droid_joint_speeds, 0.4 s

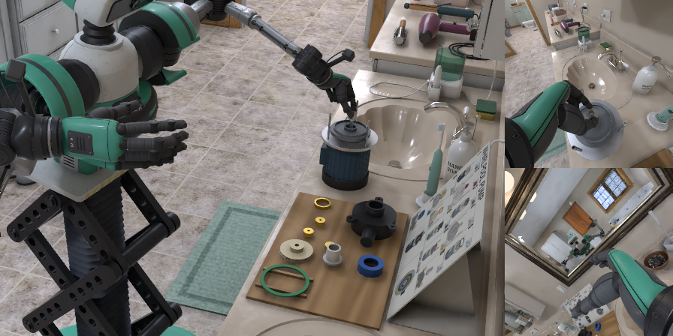R joints 20 51 40 117 -80 67 -111, 426 -334 585, 31 95 -4, 95 -31 6, 96, tips 15 -12 123, 21 106 124, 4 106 125, -13 107 122, -28 104 102. L joints 73 105 -83 119 41 -72 136, 399 574 215, 48 5 -88, 14 -99 2, 9, tips 15 -30 124, 15 -63 125, 6 -45 63, -10 -43 56, -22 -42 51. Torso joints 284. Base. Camera 1015 -1106 1077, -41 75 -51, 87 50 4

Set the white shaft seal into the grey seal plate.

[0.00, 0.00, 0.00, 0.00, 0.00, 0.00, 0.00, 0.00, 0.000, 0.000, 0.000, 0.000, 0.000, 0.000, 0.000, 0.000, 0.000, 0.000, 0.000, 0.000, 0.000, 0.000, 0.000, -0.02, -0.03, -0.02, -0.02, 0.00, 0.02, 0.02, 1.00, 0.000, 0.000, 0.000, 0.000, 0.000, 0.000, 0.000, 0.000, 0.000, 0.000, 0.000, 0.000, 0.000, 0.000, 0.000, 0.000, 0.000, 0.000, 0.000]
